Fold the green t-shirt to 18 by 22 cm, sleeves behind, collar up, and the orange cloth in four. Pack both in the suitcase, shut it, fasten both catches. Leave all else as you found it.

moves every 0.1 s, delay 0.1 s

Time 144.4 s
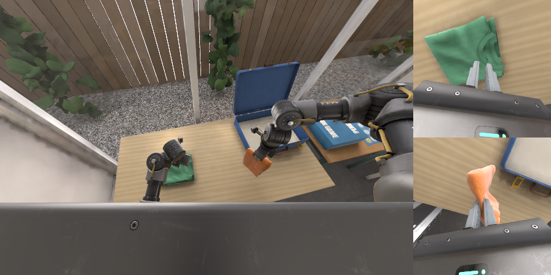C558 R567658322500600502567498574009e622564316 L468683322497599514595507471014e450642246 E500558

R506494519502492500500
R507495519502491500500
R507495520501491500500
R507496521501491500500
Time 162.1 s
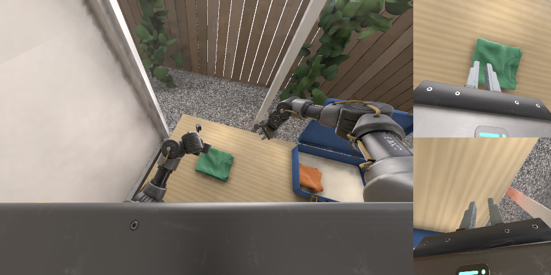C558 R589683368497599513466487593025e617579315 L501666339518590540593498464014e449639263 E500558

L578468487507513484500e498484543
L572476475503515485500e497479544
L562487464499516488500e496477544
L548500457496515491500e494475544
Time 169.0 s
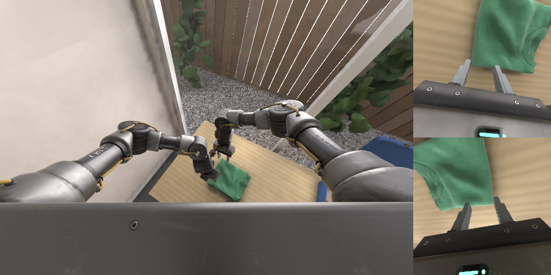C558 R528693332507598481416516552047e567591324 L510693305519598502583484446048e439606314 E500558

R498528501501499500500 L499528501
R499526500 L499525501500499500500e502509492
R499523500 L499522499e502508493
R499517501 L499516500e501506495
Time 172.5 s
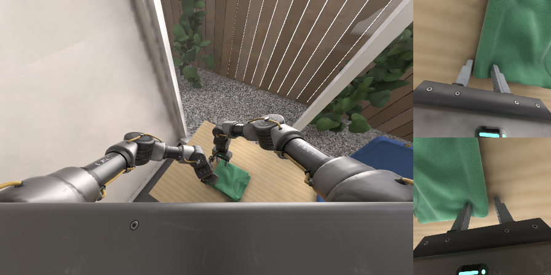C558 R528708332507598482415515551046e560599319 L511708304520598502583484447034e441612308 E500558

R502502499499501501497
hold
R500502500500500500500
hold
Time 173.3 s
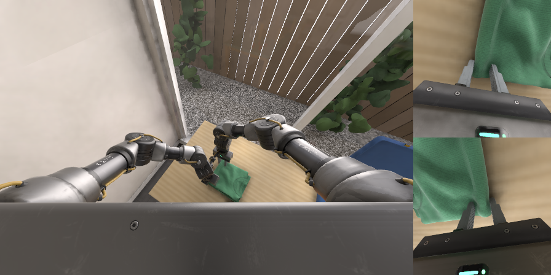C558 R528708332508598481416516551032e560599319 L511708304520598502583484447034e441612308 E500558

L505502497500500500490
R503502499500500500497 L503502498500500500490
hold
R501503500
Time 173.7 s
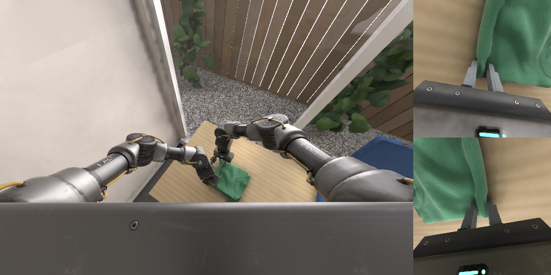C558 R529708331507598481415516551021e562599320 L513708304520598501583483447021e442612308 E500558

hold
L499503500
R501503499500501501500
R501503500
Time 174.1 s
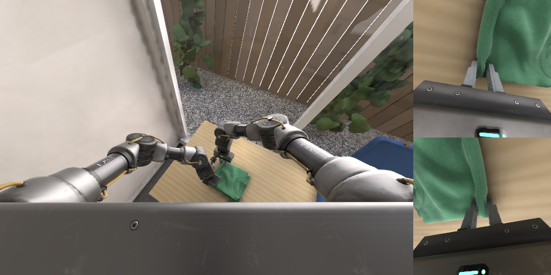C558 R530708331507598481415516551021e562599319 L513708303521598501583483447021e442612308 E500558

hold
R501503500500500500500
hold
R502503499500500500490 L500503500501500501490
R504503498500500500490 L502502498501500501490
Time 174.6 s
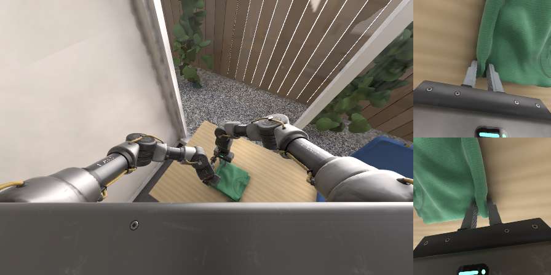C558 R530708331507598481416516551021e563599319 L513708303521598501583483447021e442612308 E500558

R505503497500500500490 L503502497500500501490
R504503498500500501493 L502503498500500501492
R503503499500500500493 L501503499500500501493
R502503500500500500495 L500503499500500500493
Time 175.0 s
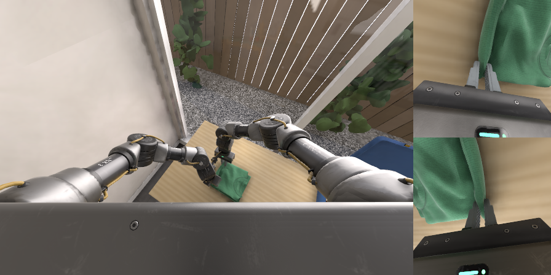C558 R531707330507598482415516551009e564599320 L514708303520598502583484447013e443613308 E500558

R501504500500500500495 L500503499500500500494
hold
hold
L499503500
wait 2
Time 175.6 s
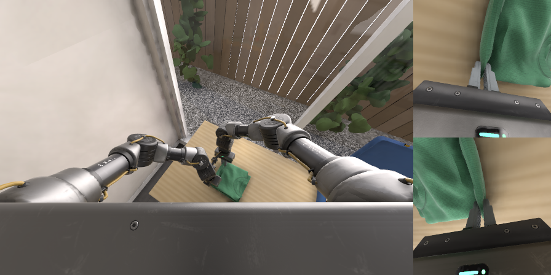C558 R531707331507598482415516551008e565599320 L514708303520598502583484447008e443613308 E500558

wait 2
R502499499 L500498499
R503494498 L501492498
R505489498500501500500 L503487498
R506485498 L503485497500501501500e503492507
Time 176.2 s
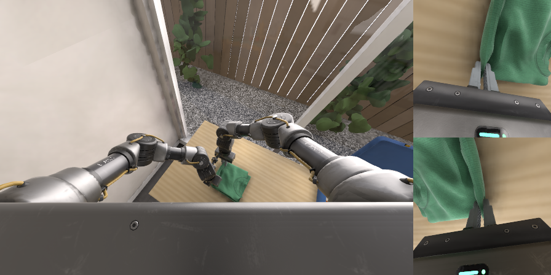C558 R531706330507598482415516551008e566598320 L514706302520598502583484447008e443612308 E500558

R506481497500502500500 L504481497
R506479497 L504479497500502500500
R505477497499502500500 L504477497
R506476497499502500500 L504476498499502500500
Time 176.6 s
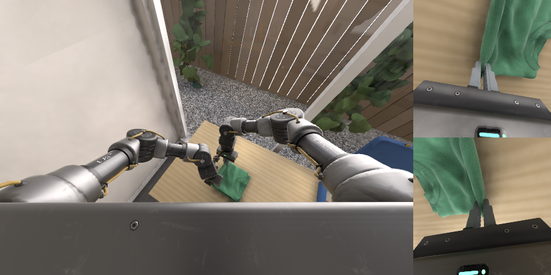C558 R533699329506598482416515553008e572594322 L516698301520598502582484446007e444609310 E500558

R507474496500502500500 L504474498500503500500
R508472496500503500500 L505472497500503500500
R509471495500504500500 L505471497500504501500e509484511
R510470494500505500500e520481505 L506471498500504501500e511481512
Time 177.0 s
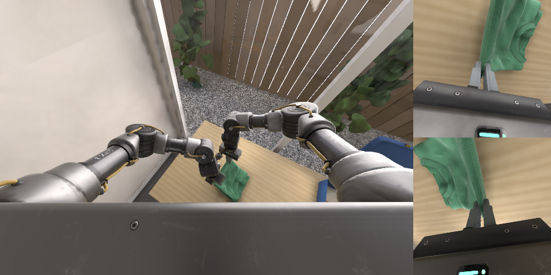C558 R536688327506598481418515556008e580589324 L517688300520598501581484443007e445606313 E500558

R511469495500506500500e521477506 L506469498500506501500
R512468495500506500500e520472507 L506469499500506501500
R512468495499507500500e521473505 L505467500500507501500e514470516
R511467495500508501500e520470505 L505467501500508501500e514464518
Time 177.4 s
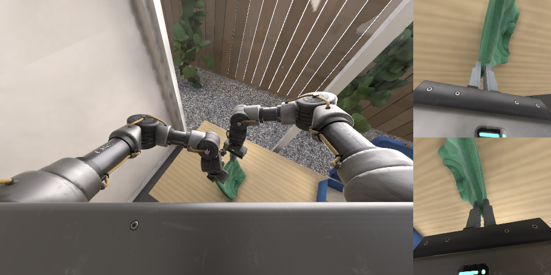C558 R540676325504598482422515561008e588581326 L520677300519598500577485437007e449598318 E500558

R510466496500508501500e518468504 L503466502500509501500e514457519
R509466496500508500500e517470503 L502467503500508501500e510460516
R507466497500509500500e514472502 L500466504500508501500e508460514
R505466498500509500500e512468502 L498466504500509500500e505458513
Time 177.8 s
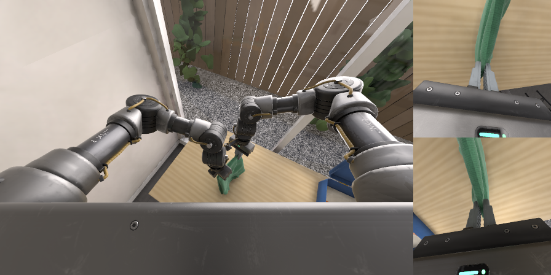C558 R544664324501598482429514569008e595569328 L521664301519598499570486430007e453583325 E500558

R504465499500509500500e511468501 L497465505500509500500e502458512
R504465498500509500500e513472499 L497466506500509500500
R504466498500509500500e512473498 L498466506500509501500
R504467498500509500500e510467498 L498467506500510501500e499465506
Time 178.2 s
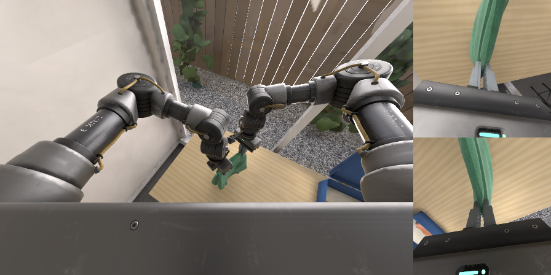C558 R546651323499598482438513577008e600558328 L520651303518598497561486422007e454568329 E500558

R504468498499510500500e509468498 L498468506500510500500e501459505
R503469497500510500500e510474496 L498469506500510500500
R503469497500510500500e513477495 L498469506500509500500
R503470497500509500500 L498470506500509500500
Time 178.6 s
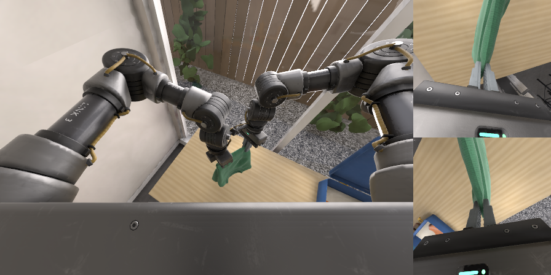C558 R547638322496598483448513585007e604547327 L519638306517598495550487415007e454554331 E500558

R503472498500509500500 L497472506500509500500
R503474498500509500500 L498473506500509500500
R502475498500508500500 L498475506500508501500
R502477497500508500500 L498477506500508501500
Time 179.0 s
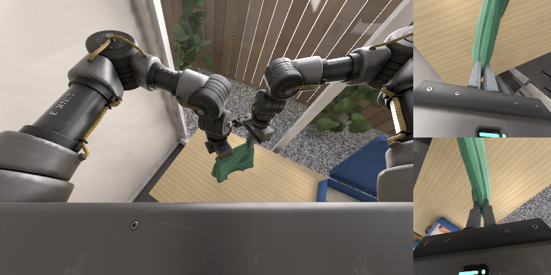C558 R548628321494599484459512590007e609540325 L519628308517598493540487409007e452545332 E500558

R501479498500507500500e506478494 L498479505500507500500
R501481498500507500500e503475494 L499481505500507500500e497477498
R501483498500506500500e502478494 L499484504500506500500e499474497
R501486498500505500500 L499486504500505500500e500475496
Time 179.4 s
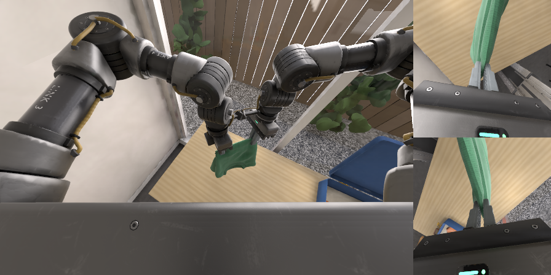C558 R549620320492599485467512594007e611531322 L518619310516598492531487406007e450538331 E500558

R500491499 L499491502500503500500
R500496500
hold
hold
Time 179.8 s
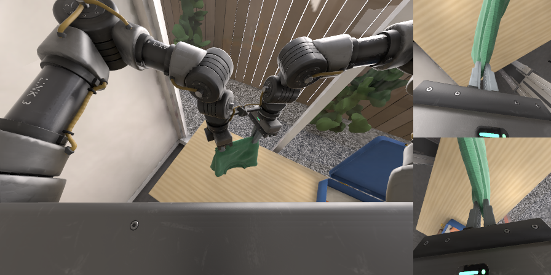C558 R549616320492599485470512595007e612528321 L518616311515598491528487405007e450531330 E500558

R500500500500501500500
hold
hold
hold
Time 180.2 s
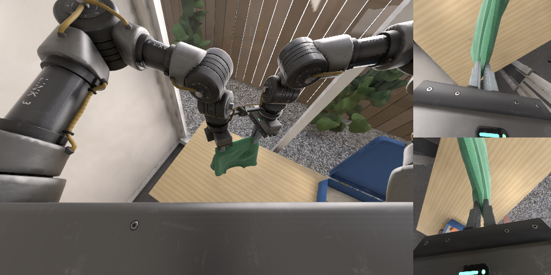C558 R549616320492598485471512595007e612528321 L518616311515598491528487405007e450531330 E500558

hold
hold
hold
hold
hold
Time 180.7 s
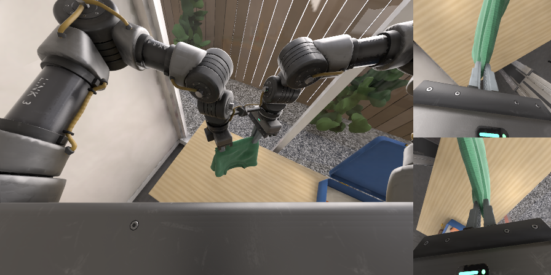C558 R549616320491598485471512595007e612528321 L518616311515598491528487405007e450531330 E500558

hold
hold
B499500500
B495500500
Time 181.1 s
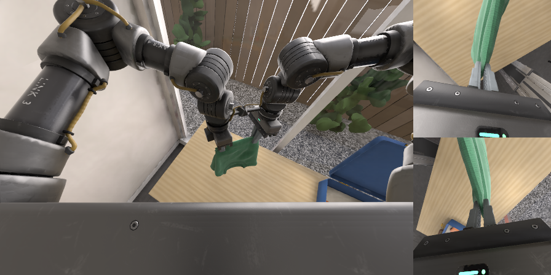C558 R549616320491598485471512595007e612528321 L518616311515598491528487405007e450531330 E500558

B487500500
B478500499
B470500497
B462500496
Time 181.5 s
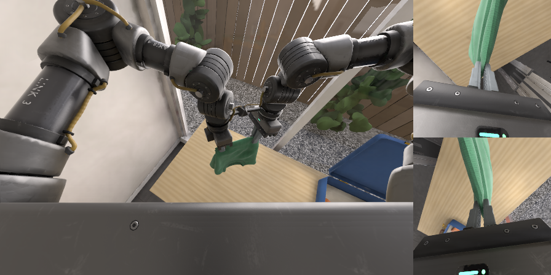C558 R549617320492598484471513595007e612528321 L518617310515598491528487405007e450531330 E500558

B455500496
B449501497
B442501498
B437501499
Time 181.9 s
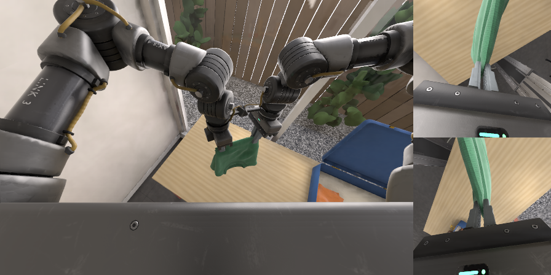C558 R549617320492598485471512595007e612528324 L518617311515598491528487405007e450531332 E500558

B433500501
B430500500
B427500500
B426501499
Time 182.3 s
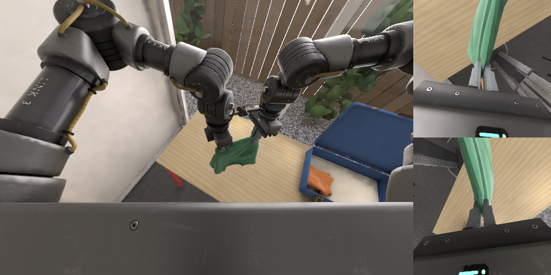C558 R549616320492598485471512595007e612528325 L518616311515598491528487405007e450531334 E500558

B426500500
B426500501
B428500501
B432500500
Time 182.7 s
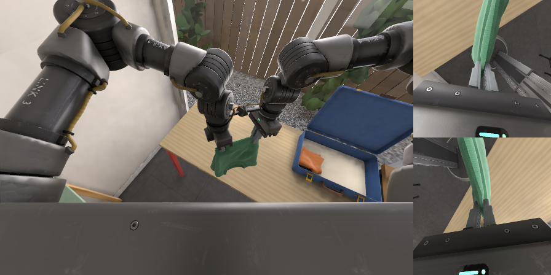C558 R549616320491598485471512595007e612528325 L518616311515598491528487405007e450531334 E500558

B435500500
B439500500
B444500500
B451500500
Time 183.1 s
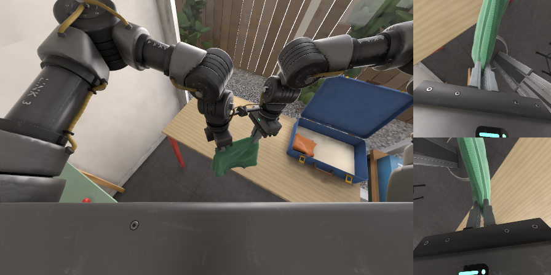C558 R549616320492599485471512595007e612528324 L518616311515598492528487405007e450531333 E500558

B458500500
B465500500
B473500500
B482500500
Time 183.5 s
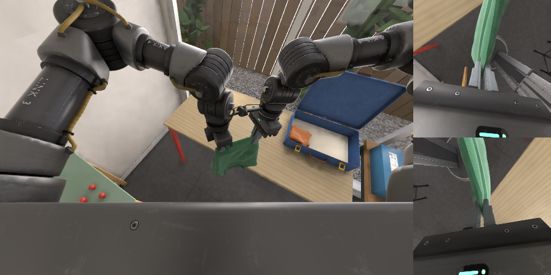C558 R549616321491599485471512595007e612528324 L518616311515598492528488405007e450531333 E500558

B490500500
B497500499
B500500494
B500500485
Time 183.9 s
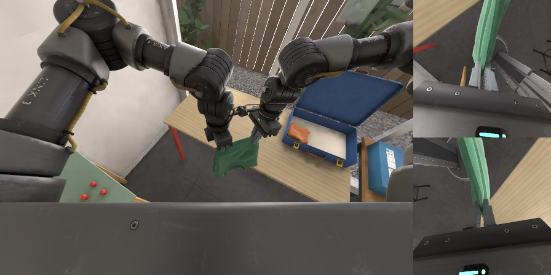C558 R549616320491599485471512595007e612528322 L518616311515598492528487405007e450531330 E500558

B500500475
B500500466
L502499497 B500500457
R502500499 B500500449
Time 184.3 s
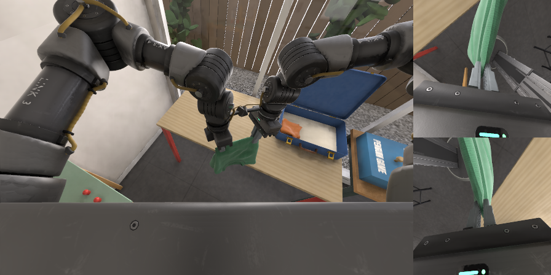C558 R549616320492598485471512595007e611528323 L518616311516598491528487405007e449531329 E500558

L501500500500501500500 B500500441
R501500500 B500500436
B500500430
B500500424
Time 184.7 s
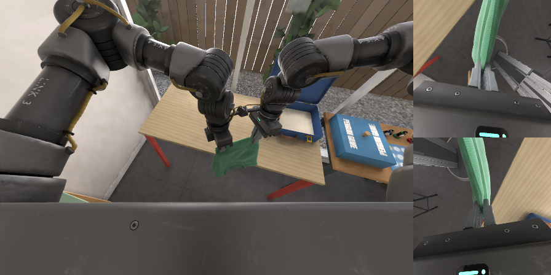C558 R549617320492598485471512595007e610528323 L518616311516598491527487405007e448531328 E500558

B500500420
B500500418
B500500415
B500500414
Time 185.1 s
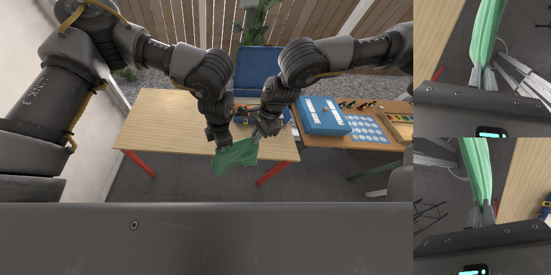C558 R549616320491598485471512595007e609528324 L518616311515598491527487405007e447531328 E500558

L500500499 B500500414
B500500416
B500500417
R500500499500501499500 B500500418
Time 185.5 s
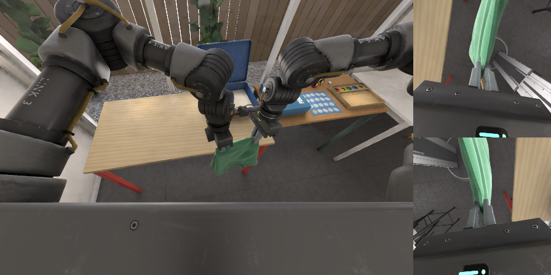C558 R549616320491598485471512595007e609528324 L518617311515598491528487405007e447531328 E500558

B500500423
B499500428
R499499500500500500500 B499500432
B500500439
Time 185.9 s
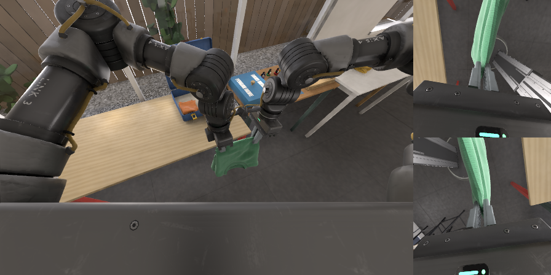C558 R549617320492599485471512595007e609528324 L518617311515598491528487405007e447531329 E500558

B500500446
B500500453
L498499501 B500500461
R498500500 B500500469
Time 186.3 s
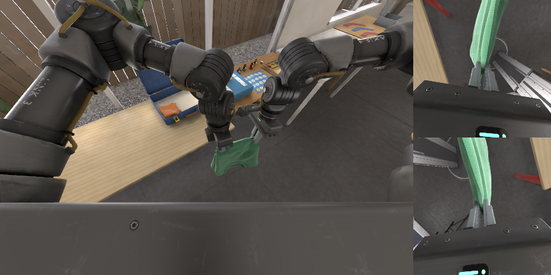C558 R549616320492598485471512595007e610528323 L518617311515598491528487405007e448531329 E500558

B500500479
L498500499 B500500488
R498499500
hold
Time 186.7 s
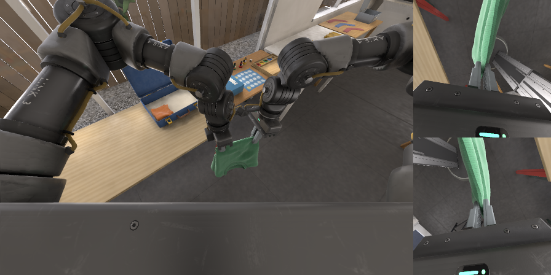C558 R549617320492598485471512595007e611528322 L518616311515598491527487405007e450531330 E500558

hold
hold
R501500500500500500500
hold
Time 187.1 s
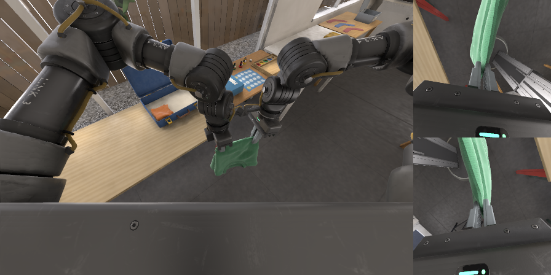C558 R549616320492599485471512595007e612528321 L518616311516598491528487405007e450531330 E500558

hold
hold
hold
hold
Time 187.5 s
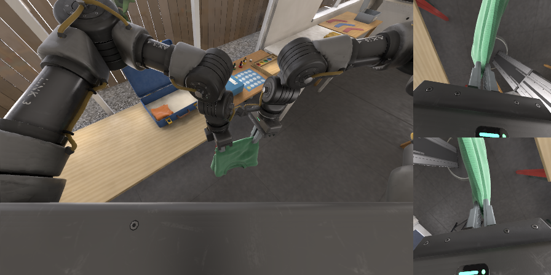C558 R549616320492598485471512595007e612528321 L518616311516598491528487405007e450531330 E500558

hold
hold
hold
hold
hold
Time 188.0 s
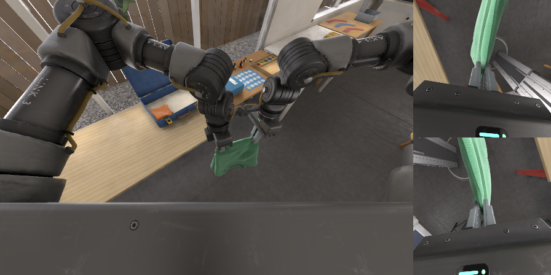C558 R549616320492598485471512595007e612528321 L518616311516598491528487405007e450531330 E500558

hold
hold
hold
hold
hold
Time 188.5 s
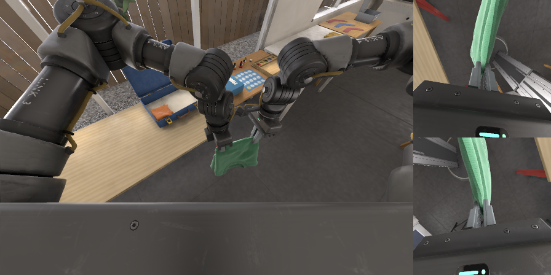C558 R549616320492598485471512595007e612528321 L518616311516598491528487405007e450531330 E500558

hold
hold
B501500501
B507500503
B515500506
